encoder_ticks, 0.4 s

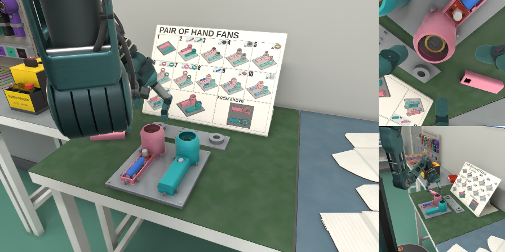R joints -64 -1 110 -45 -113 -78, 285 225 115, 16 10 -98, -63 78 -2, 88, tips 0 -52 153, 45 26 153, -45 26 153. Torso joints 777. Base. Camera -22 -267 422, 59 62 -51, 72 -69 0
1318,2032,3302,1534,767,1165,88,0,-52,153,45,26,153,-45,26,153,777,0,0,2048

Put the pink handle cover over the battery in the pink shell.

1256,2244,2922,1607,790,1332,88,0,-53,153,45,26,153,-45,27,153,777,0,0,2048
